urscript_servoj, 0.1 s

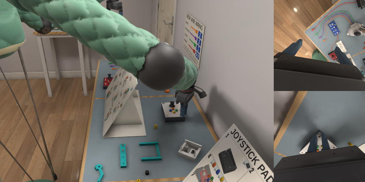R joints 35 64 -64 92 -115 66 -76, 665 -536 848, 0 0 -100, -97 -25 0, 15. L joints 45 18 -24 82 32 -115 22, 906 236 1119, 2 1 -100, 0 -100 -1, 110. Torso joints 934. Base. Camera -167 -1056 1503, 62 62 -49, 71 -70 0
servoj([0.6156, 1.1141, -1.1185, 1.6045, -1.9990, 1.1571, -1.3328]) # right
rq_move(219) # right
servoj([0.7767, 0.3144, -0.4205, 1.4317, 0.5639, -2.0158, 0.3843]) # left
rq_move(0) # left
set_torso([0.934])
set_base([0.000, 0.000, 0.0000])

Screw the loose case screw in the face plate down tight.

servoj([0.6454, 1.1211, -1.1605, 1.6037, -1.9843, 1.1417, -1.7736]) # right
set_base([0.000, 0.000, 0.0001])
